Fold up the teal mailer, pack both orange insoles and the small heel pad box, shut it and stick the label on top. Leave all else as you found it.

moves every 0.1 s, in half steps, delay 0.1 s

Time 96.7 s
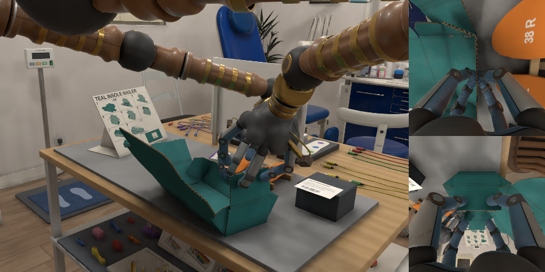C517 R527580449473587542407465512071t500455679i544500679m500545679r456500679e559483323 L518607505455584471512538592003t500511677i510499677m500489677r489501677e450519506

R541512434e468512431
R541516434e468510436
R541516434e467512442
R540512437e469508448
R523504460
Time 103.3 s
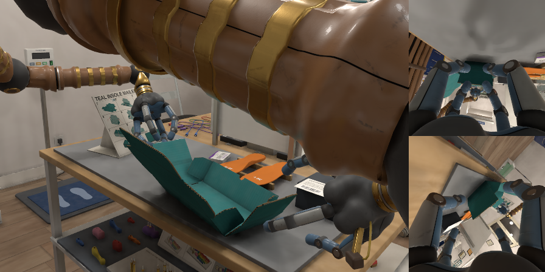C517 R549589415455557568468418548113t500462678i594500678m500595677r406500678e529512285 L464594546535567435528559576048t500533679i534500679m500466679r467500679e348543540

Rt500518494i515500496m500515496r485500496
Rt500517493i515500495m500515495r485500495
Rt500516492i514500494m500514494r486500494
Rt500516492i513500495m500514494r487500495
Rt500515491i510500496m500511495
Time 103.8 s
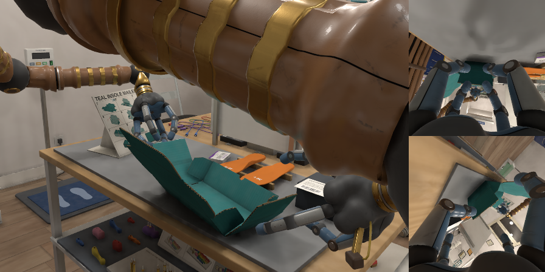C517 R549589415455557568468418548106t500491666i616500671m500616670r384500671e529512285 L464594546535567435528559576048t500533679i534500679m500466679r467500679e348543540

Rt500515490i507500498m500508497r493500498
Rt500514490i506500498m500506498r494500498 Lt500494500i494500501m500499500r499500500
Rt500513492i506500498m500505499r494500498 Li487500494
Rt500512492i506500498m500505498r494500498 Li486500494
Rt500512491i506500498m500505498r494500498 Li487500494r499500500
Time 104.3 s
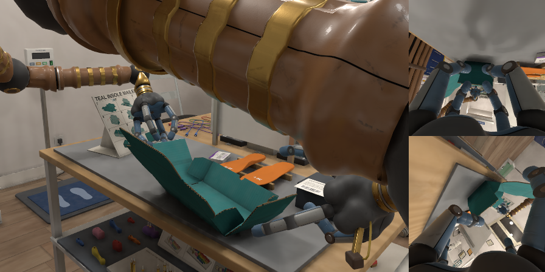C517 R549589415455557568468418548095t500515651i629500667m500630666r371500667e529512285 L464594546535567435528559576043t500528679i523500675m500465679r466500679e348543540

Rt500512489i506500497m500505497r494500497 Li487500493
Rt500511488i505500497m500505498r494500497 Li488500492
Rt500511488m500505498 Li488500492
Rt500508490m500504498 Li488500491
Rt500505492m500504498 Li489500491
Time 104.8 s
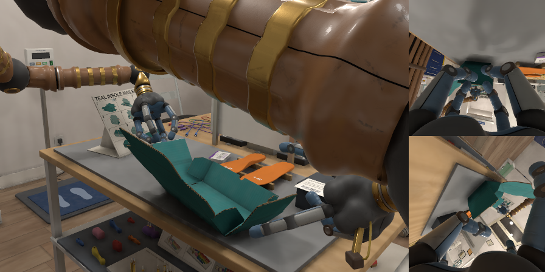C517 R549589415455557568468418548085t500532635i636500663m500637663r364500663e529512285 L464594546535567435528559576043t500527679i508500666m500465679r465500679e348543540

Rt500502493m500503498 Li489500491
Rt500500494 Li490500490
Rt500500494 Li490500490
Rt500500495 Li491500490
R495512504502500501500t500500497 L502506492498500499500i491500489
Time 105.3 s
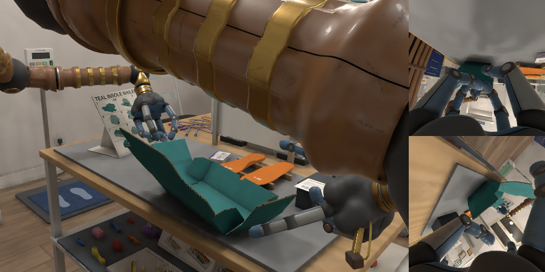C517 R549589415455557568468418548085t500535623i636500663m500640661r363500663e529512285 L464594546535567435528559576043t500527679i490500649m500465679r465500679e348543540

R491540513507500504500e502544514 L511520479496500498500i492500489e512512495
R483560523511500506500e500568522 L521528468496500498500i492500489e514518491
R480564530511500508500t500500498e497576528 L523524465497500496500i493500489e515520490
R474556536510500507500t500499498e498570530 L521514464497500496500i493500488e512518490
R465546545509500505500t500499498e500560530 L520500465i494500488e510510494
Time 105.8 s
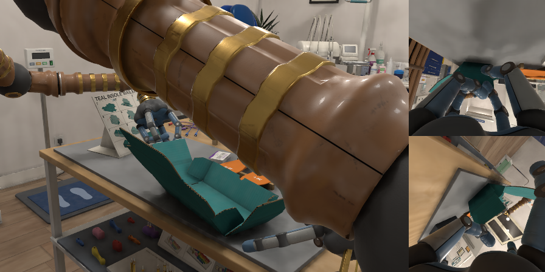C517 R546601421451549572473413541086t500534621i636500663m500640661r363500663e528528290 L469599540537564433529561574042t500527679i480500635m500465679r465500679e351548538

R462532550505502503500t500499499e503546529 L520492465i494500488e510508498
R462516550502502501500t500500499e511526526 L519488467498498499500i497500490e510506498
R463506549t500500499e517512524 L518488466i498500492
R465500549e520508526 L518488466496500498500i500500494
R465498549e522506527 L519490467497500496500i500500495
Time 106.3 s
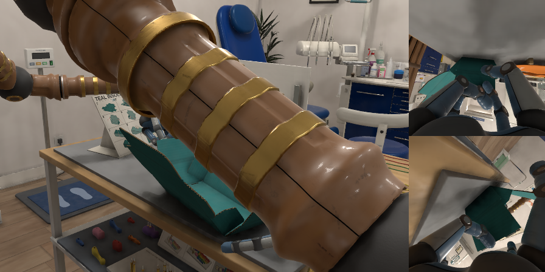C517 R537608435450545574475411538086t500534619i636500663m500640661r363500663e530536297 L475597530537563432529562573042t500527679i473500619m500465679r465500679e352550537

R464498547e521506529 L519492467i501500495
R464498547t500500499e521506529 L519492467498500499500m500499501
R466498543e520508531 L518492469
R471498539t500499498e519506528 L518494469
R473498535t500497500e519504528 L517496468
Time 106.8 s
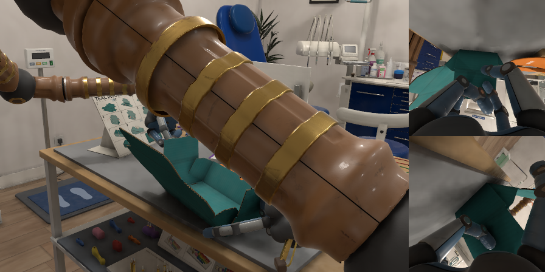C517 R528608448450545574475411538086t500534618i636500663m500640661r363500663e535537304 L481595522538562431529562572043t500527679i474500613m500465679r465500679e355551537

R479498527t500496503e515504524 L513498475m499500499
R488498514t500495503e509504514 L505498487
Rt500496501e503502506 Lr499500500
Rt500499498 Lr498499501
Rt500502492i501501500 Lm501500500r497499501
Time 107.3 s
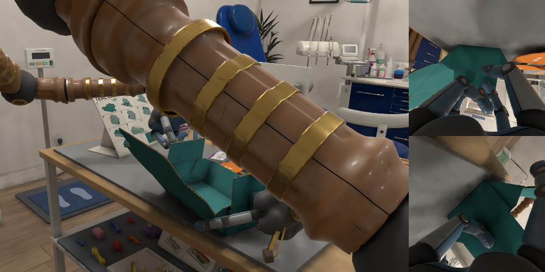C517 R525608453451546574475411538092t500528618i636500663m500640661r363500663e537537306 L483595517538562431529562572043t500527679i474500613m499465678r466500678e356551536

Rt500505488i493501506r510500507
Rt500507486i486500508r514500508 Lr496499501
Rt500506491i486500508r514500508 Lr497498501
Rt500504500i486500508r514500508 L498498499
Rt500499511i486500507r514500507 Lr499498501
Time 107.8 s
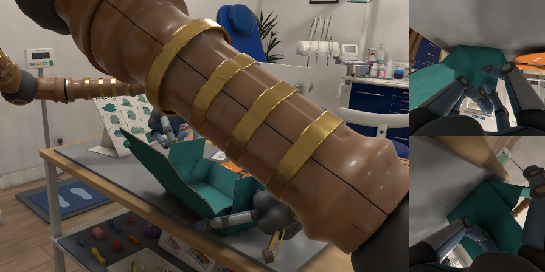C517 R525608453451545574475411538084t500536604i623500671m500640661r379500672e537538306 L483595518538562431529563572043t500527679i474500613m500465678r464500679e356552536

Rt500495517i485501506r515500506 Lr501499500
Ri485501506r515500506 Lr502500500
Rt500494509i485502505r514500505 Lr504500499
Rt500493506i485501504r515500504 Lr504501499
Ri485501504r515499504 Lr503501499
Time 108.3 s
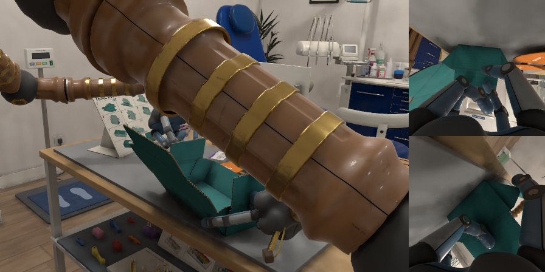C517 R525608453451545574475411538091t500529621i603501679m500640661r399500681e537538306 L483595518538562431529563572043t500527679i474500613m500465678r467500679e356551536

Rt500499498i485500503r515499503 Lr500502500
Lr498501500
Rt500509495i494499500 Lm499500501
Rt500509501i499498499r497500498 Lr498499500
Rt500509501i497498499 Lm499500502r498499501
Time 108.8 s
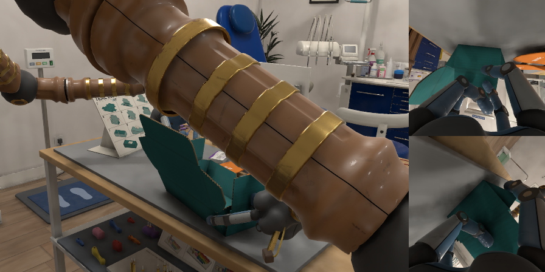C517 R525608453451545574475411538086t500534618i591500681m500640661r410500683e537538306 L483595518538562431529563572042t500527679i474500613m500465679r466501678e356551536

Rt500508499r496501498
Rt500505496i494499500
Rt500501503i493500500 Lm500499500
Rt500493504i492501500 Lm500499498
Rt500493507i491502500r500500499 Lm501498498
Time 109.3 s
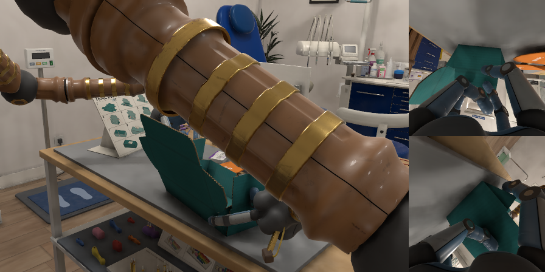C517 R525608453451545574475411538080t500540619i587499680m500640661r405500681e537538306 L483595518538562431529563572042t500527679i474500613m499465680r465500679e356551536

Rt500493507i490503500r500500499 Lm501500499r500499500
Rt500493507i490503500r500500499
Rt500493507i490503500r499500499 Lr500499499
Rt500493506r499500499
Rt500496501i494500499r499501499
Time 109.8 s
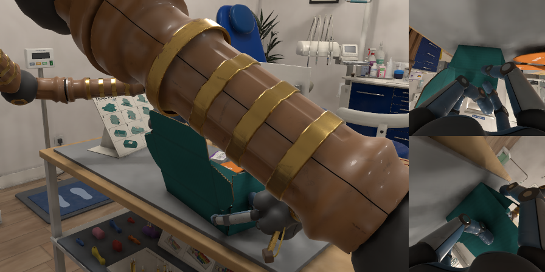C517 R525608453450546574475411538091t500529628i578501680m500640661r402500679e537538306 L483595518538562431529563572043t500527679i474500613m500465679r466500678e356551536

Lr499500501
Rt500500498i500498499r509500501 Lr498500502
Rt500502497i502497498r515499503
Rt500501498i502496498 Lr498501502
Rt500501499r509501502
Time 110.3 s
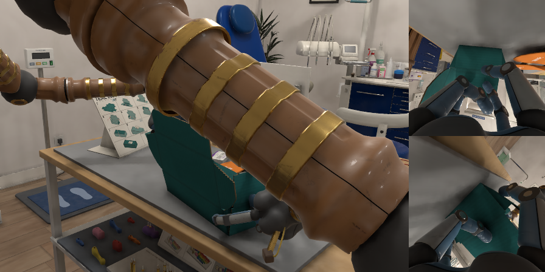C517 R525608453451546574475411538092t500528625i579499678m500640661r408500680e537537306 L483595518538562431529563572043t500527679i474500613m500465679r465500679e356551536

Rt500502496i498499499r507500501
R496498500t500502495i495502501r505500501 Lr500501499
Rt500503493i493504502r506500501 Lr501500498
hold
Lr501499498
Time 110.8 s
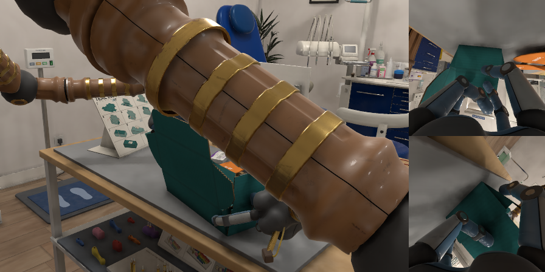C517 R525608453451546574475411538089t500531619i579499679m500640661r411500680e537537306 L483595518538562431529563572043t500527679i474500613m500465679r466501678e356551536

Lr500498499
Lr499498500
Lm499500501r499500501
hold
Ri500499500r506500500 Lm498500501r499501502
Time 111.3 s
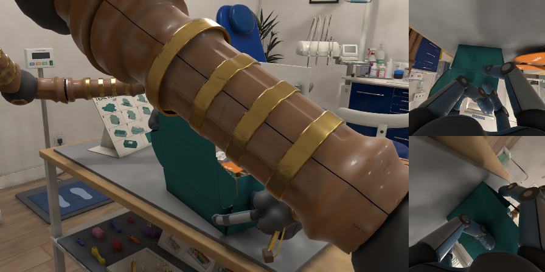C517 R525608453451546574475411538089t500531617i577500679m500640661r412500680e537537306 L483595518538562431529563572042t500527679i474500613m500465679r465499678e356551536

Ri500499499r507499500
Lm499500500
Ri498500499r505500500 Lm501500499
Rt500500501i495500499 Lr500501500
Rt500501498i493501500
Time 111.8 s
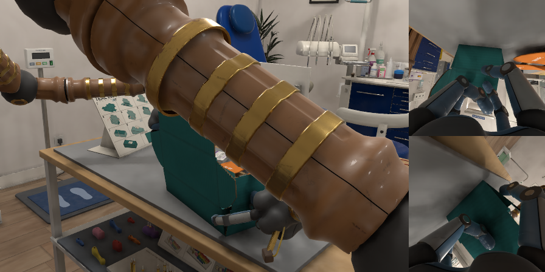C517 R525608453451546574475411538089t500531617i580499678m500640661r414500680e537537306 L483595518538562431529563572042t500527679i474500613m499466679r465500679e356551536

Rt500502497i491502501
Lr499500499
hold
hold
Lr498498501
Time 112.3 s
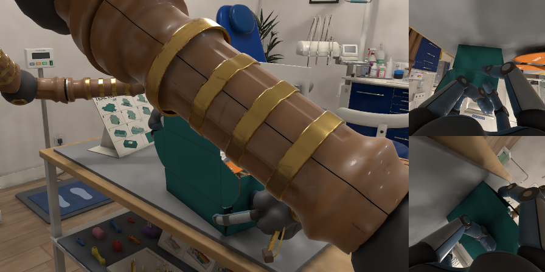C517 R525608453451546574475411538087t500533614i575500679m500640661r414500680e537537306 L483595518538562431529563572042t500527679i474500613m500465678r465501678e356551536

hold
Lr499498502
Ri502499500r501500499
Ri504499500r508500500 Lr501499502
Ri506499499 Lr502500501
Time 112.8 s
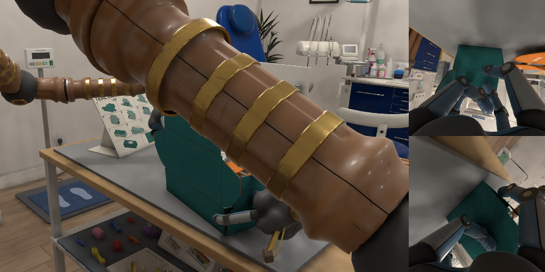C517 R525608453451546574475411538087t500533614i576500679m500640661r414500680e537537306 L483595518538562431529563572042t500527679i474500613m500465678r465499680e356551536

Rr507500500 Lr502501500
Rt500500501i501500499 Lr502502498
Ri496500500 Lr498503498
Ri491500501r504500500 Lr495502499
Lm500500501r497500500
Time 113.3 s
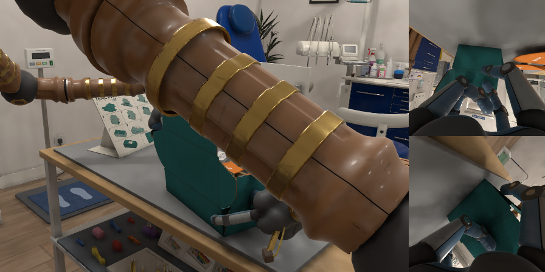C517 R525608453451546574475411538087t500533615i582500678m500640661r419500679e537537306 L483595517538562431529563572042t500527679i474500613m500466678r466501678e356551536

Lm501499501
Ri496501500 Lr501498500
Ri495501500 Lm501498501r501499500
Ri494501500
Ri493501500 Lm500498501
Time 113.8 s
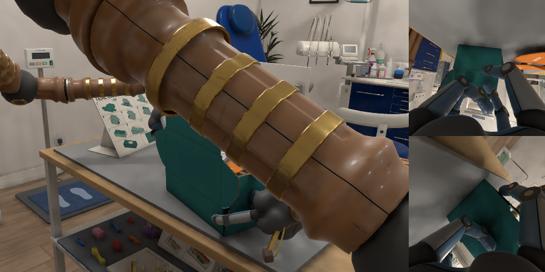C517 R525608453451546574475411538087t500533615i579500679m500640661r419500679e537537306 L483595518538562431529563572043t500527679i474500613m501465679r465500678e356551536

Ri492501500 Lm499498500
Ri491500500r506501499
Ri491500500r507501499 Lm498499499
Rr508501499 Lm498500499
Ri495499500r510500500 Lm499501499
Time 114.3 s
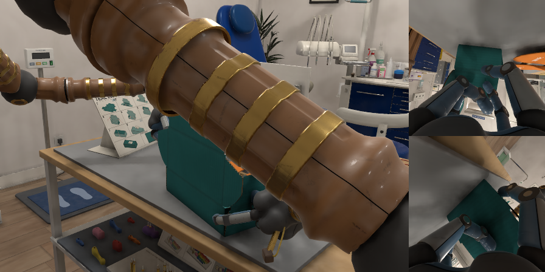C517 R525608453451546574475411538087t500533614i575500679m500640661r421500679e537537306 L483595517538562431529563572043t500527679i474500613m499465679r465500678e356551536

Ri497499500r510500500 Lm500501500
Ri500499500r510500500 Lr501499501
Lm501500501
hold
Lr500499501
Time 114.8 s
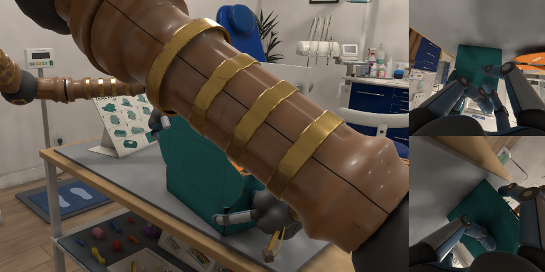C517 R525608453451546574475411538086t500534614i577500679m500640661r427500679e537537306 L483595518538562431529563572043t500527679i474500613m500465679r466500679e356551536

hold
Lr499500500
Lr498500499
Lr498501498
L503500495
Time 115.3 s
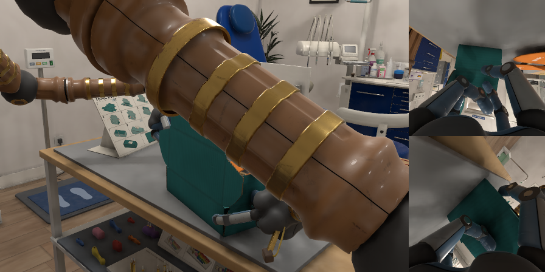C517 R525608453451546574475411538087t500533615i577500679m500640661r427500679e537537306 L483595517538562431529563572043t500527679i474500613m500465679r465500678e356551536

L512504486502504501500r500501500
L519506481507506504500m501501500r501500501
L518508482515504506500
L513510484522504509500r500500502
L507514486529504513500m499500500r498501502
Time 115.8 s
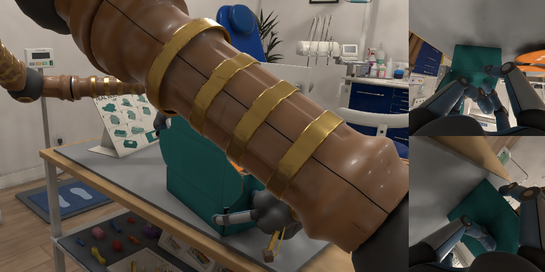C517 R525608453451546574475411538087t500533615i578500679m500640661r427500679e537537306 L487597514531572438529555578042t500527679i474500613m501466679r467498678e362548539

L506514489535504516500r497503503e530448529
L503510490535502519500r495505503e538442531
L502508492533502519500r493507503e547444527
L502508492532502521500r493508502
L502508492532502521500r495506500
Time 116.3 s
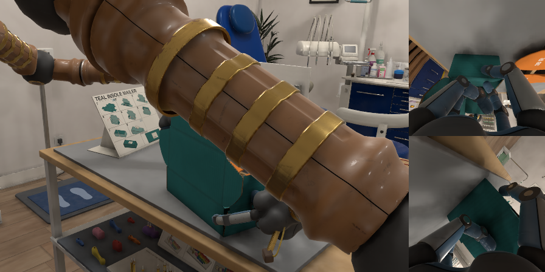C517 R525608453451545574475411538087t500533615i578500679m500640661r427500679e537537306 L488601512516592463524533592042t500527679i474500613m500466679r461502681e371534546

L502510492532504521500r500504498
L501512494534504522500r503502497
L501512494534502522500r509498496
L501512494532502521500r512495496
L501512494532502521500r510494498e583458492
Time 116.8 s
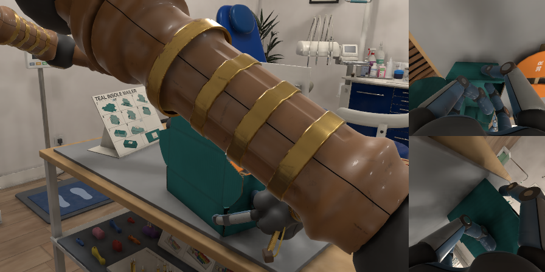C517 R525608453451545574475411538087t500533615i578500679m500640661r427500679e537537306 L489604511499599489522511597042t500527679i474500613m500466679r464500678e390523547

L498512495534502522500r508495499
L498512495535502520500r506500501
L499514493533504519500m501499500r503505501
L501514494532504521500r498510503
L499512497526502518500r492510503
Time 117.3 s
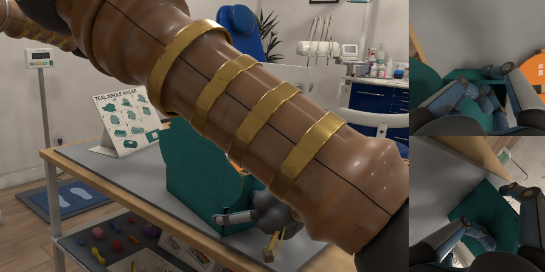C517 R525608453451545574475411538087t500533615i578500679m500640661r427500679e537537306 L489608511479595522526484595044t500528679i474500613m500465679r469496679e412515541

Lr489510502
Lt500497499r492510501
L495504504t500494497m500501500r493510499
Lt500492496r497510498
Lt500491496m501506501r506504501
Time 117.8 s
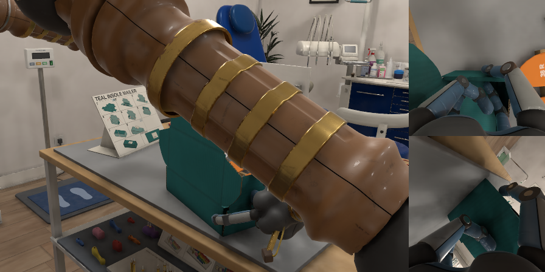C517 R525608453451546574475411538087t500533614i578500679m500640661r427500679e537537306 L489608511477594525527481595043t500527678i474500613m498465679r460501679e415514539

Lt500491495
Lt500490495m502506500
Lm503505499r506504500
Lt500490496r505505499
Lr505506499
Lm503504499
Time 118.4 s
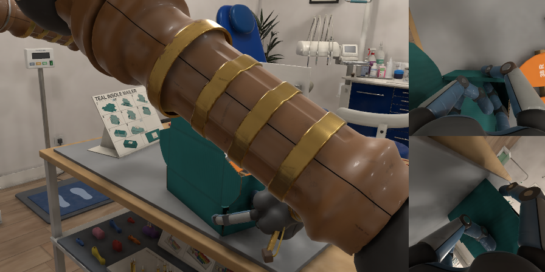C517 R525608453451545574475411538087t500533614i578500679m500640661r427501679e537537306 L489608511477594524526482595041t500526679i474500613m499466681r462499682e415514539

hold
hold
hold
Lt500502500m501506500r506501500
hold
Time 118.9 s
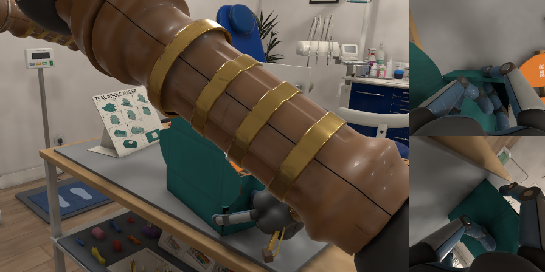C517 R525608453451545574475411538087t500533615i578500679m500640661r427501679e537537306 L489608511477594525526482595041t500526679i474500613m499466681r462499682e415514539

Lt500503500r506501500
Lt500500499m502504500
Lt500497498r505502500
Lt500493498r504502500
Lt500490497m503503500
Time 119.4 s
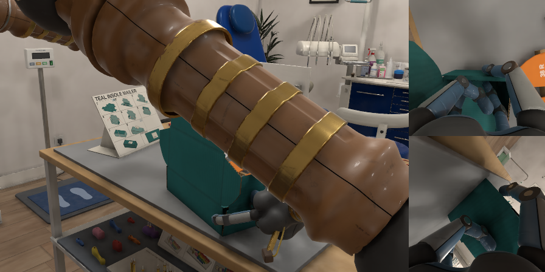C517 R525608453451545574475411538087t500533615i578500679m500640661r427501679e537537306 L489608511477594525526481595042t500529679i474500613m499468683r465498684e415514539

hold
hold
Lt500499499r504503499
Lt500498499r505503500
Lt500497498
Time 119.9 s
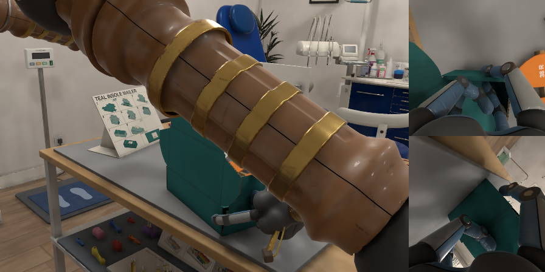C517 R525608453451545574475411538087t500533615i578500679m500640661r428501679e537537306 L489608511477594525526482595042t500528679i474500613m499467683r465498684e415514539

Lt500495497m501502498r497502499
Lt500493496m502506500r506504500
Lt500492496r506506500
Lt500491496
Lt500489495m503506499
Lt500488496
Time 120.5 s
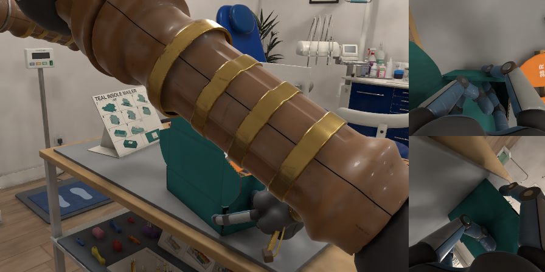C517 R525608453451545574475411538086t500534614i578500679m500640661r428501679e537537306 L489608511477594525526482595040t500528679i474500613m498468685r466497686e415514539

Lt500487495r505507499
hold
hold
hold
hold
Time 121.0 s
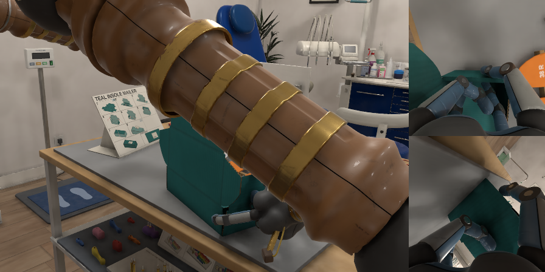C517 R525608453451545574475411538087t500533615i578500679m500640661r428501679e537537306 L489608511476594525526482595038t500525679i474500613m499468685r467497686e415514539

hold
Lt500503500m501508499r511503497
Lt500505500
Lt500505500
Lt500502499m502504499r508502498
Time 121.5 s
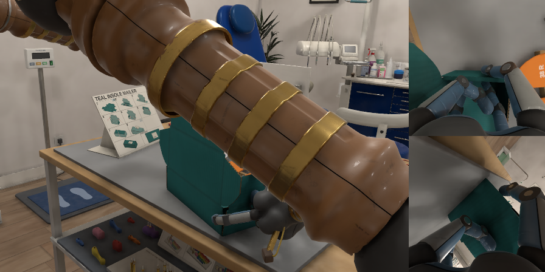C517 R525608453451545574475411538087t500533615i578500679m500640661r428501679e537537306 L489608511476594525526481595039t500530679i474500613m499472685r470499685e416514539

Lt500497499m502503500r506503499
Lt500492498m503502500r505503499
Lt500487498m503503500r504504499
Lt500497500
Lt500495499m503505499r506504498
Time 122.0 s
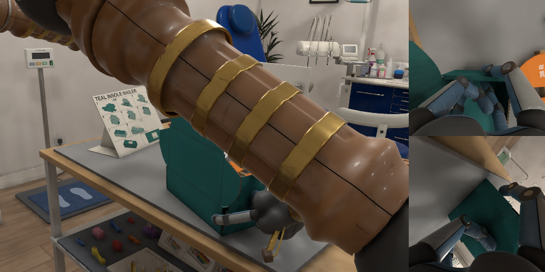C517 R525608453451545574475411538087t500533615i578500679m500640661r428501679e537537306 L489608511476594525526481595037t500528680i474500613m500472686r471498686e416514539

Lt500495497r507504498
Lt500492496m502505499r508503498
Lt500490494
Lt500489493m500497499r500502499
Lt500489493m500515494r515502494
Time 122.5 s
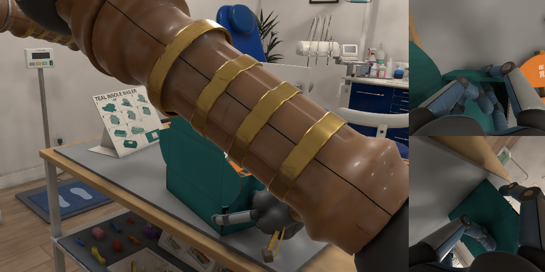C517 R525608453451545574475411538086t500534614i579500679m500640661r428501679e537537306 L489608511476594525526481595036t500527678i474500613m500471686r472497686e415514539

Lt500489493
Lt500489494r514503495
Lt500491497m502509497r509504497
Lt500493499m503505498r505504498
Lt500496501m504504498r503505498
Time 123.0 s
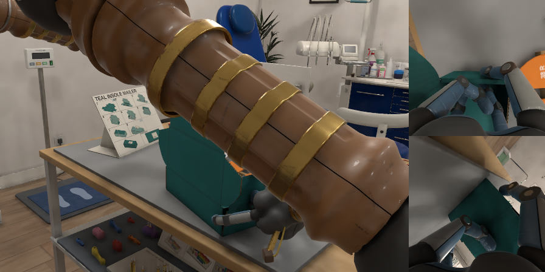C517 R525608453451546574475411538087t500533615i579499679m500640661r428501679e537537306 L489609511476594525526481595025t500524677i474500613m499479684r479498683e415515539

hold
hold
hold
hold
hold
Lt500504500m500512495r510500497
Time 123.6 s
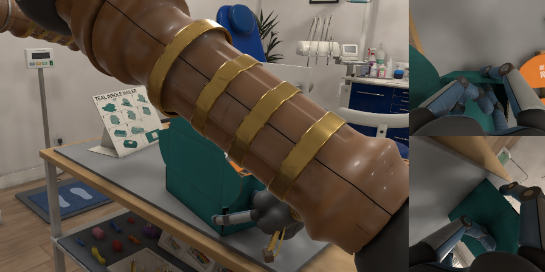C517 R525608453451546574475411538087t500533615i579499679m500640661r428500679e537537306 L489608511476594525526481595025t500524679i474500613m500480683r479500683e415515539

Lt500506499m501513494
Lt500508499r509501497
Lt500504498m503505498r504502499
Lt500498497m504500500r501503499
Lt500491497m504498501r500503500
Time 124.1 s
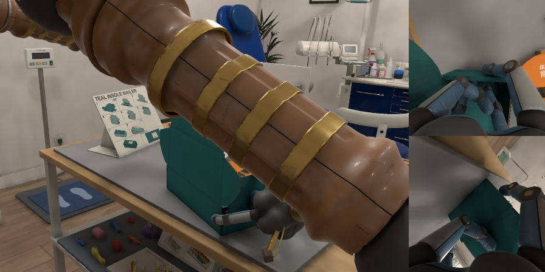C517 R525608453451545574475411538087t500533615i579500679m500640661r428501679e537537306 L489609511476594525526481595025t500532677i474500613m500488680r486500681e416515539

hold
Lt500495502
Lt500493502
Lt500493502m503502499
Lt500490500r502503499
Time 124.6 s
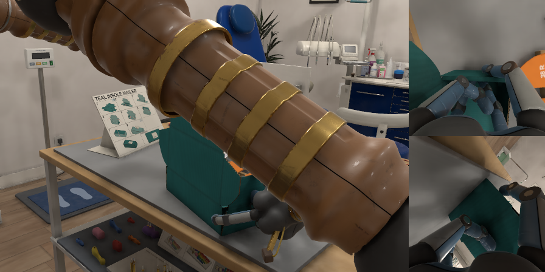C517 R525608453451545574475411538086t500534614i579500679m500640661r428501679e537537306 L489608511476594525526481595024t500528681i474500613m500485681r485499682e415515539

Lt500490496
Lt500492494m500506497r502501498
Lt500501497m500511494r511502494
Lt500506499m500514493r514503493
Lt500506498m501513493r513503493
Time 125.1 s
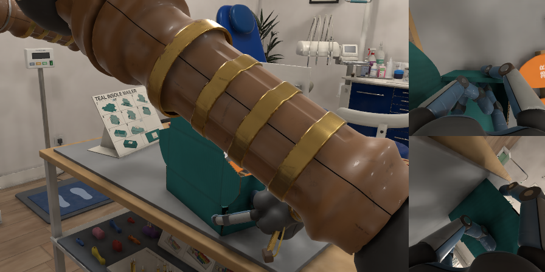C517 R525608453451545574475411538087t500533615i579500679m500640661r428501679e537537306 L489609511476594525526481595021t500529680i474500613m500489679r487500680e415515539

Lt500503497m501509495r513502493
Lt500496496m500502499r506499497
Lt500489495m499499500r503498499
Lt500485497m499499501r501498500
Lt500488499m499500500
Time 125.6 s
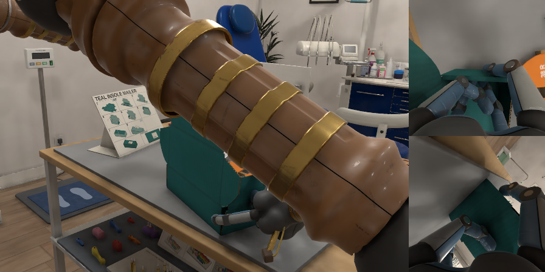C517 R525608453451545574475411538087t500533615i579500679m500640661r428501679e537537306 L489609511476594525526481595021t500530678i474500613m500489679r489500680e415515539

Lt500490500r502500499
Lt500487498m500504498
Lt500487496m500508497r504502498
Lt500488493m500511494r507503496
Lt500495495m500512494r508505495
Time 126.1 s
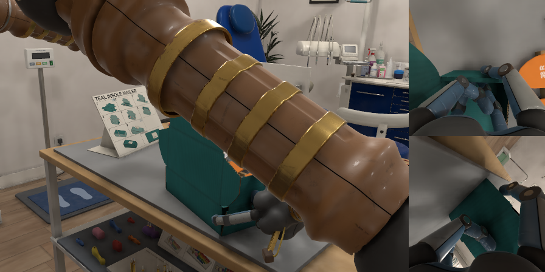C517 R525608453450546574475411538087t500533614i579499679m500640661r428501679e537537306 L489608511476594525526481595019t500525680i474500613m500487681r488498680e415515539

Lt500501497m500514492r510506494
Lt500504497r510505494
Lt500503497m500508495r512503493
Lt500498496m500501499r512499494
Lt500492496m499498501r510495495
